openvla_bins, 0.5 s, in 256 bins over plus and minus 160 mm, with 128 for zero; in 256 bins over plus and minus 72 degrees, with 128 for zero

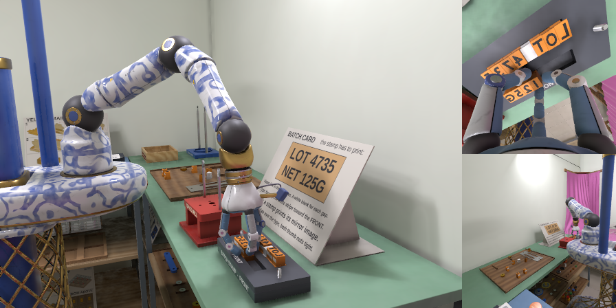R 37 210 873, 12 99 7, -66 14 -73, 24, tips 0 -23 147, 12 7 143, -20 12 147. Base. Camera 422, -3 -98 -18

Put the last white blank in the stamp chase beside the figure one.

128 128 128 128 128 128 58 128 129 128 132 130 130 128 128 128 128 128 128
